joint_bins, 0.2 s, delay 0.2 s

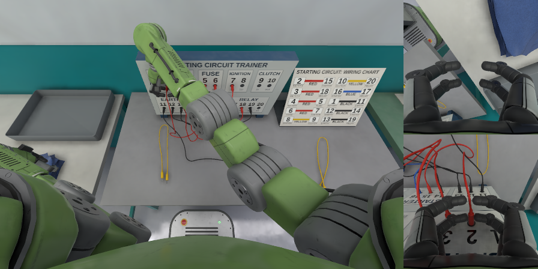R joints -35 54 33 15 38 -121 -15, 610 154 1058, 10 0 -99, 0 100 0, 8, tips 19 -14 130, 18 11 129, -18 13 130, -18 -13 131. L joints 63 -9 83 36 130 141 -56, 298 588 981, 6 -3 -100, 49 87 0, 33, tips 19 25 131, 18 -24 131, -18 -24 131, -18 24 131. Torso joints 760. Base. Head 0 60. Camera 100 4 1589, 50 0 -87, 0 -100 0

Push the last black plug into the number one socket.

121 86 183 132 146 99 155 33 128 129 128 128 126 127 128 127 128 128 129 128 102 117 132 139 125 131 141 66 128 128 128 128 128 128 128 128 128 128 128 128 130 128 128 128 128 128
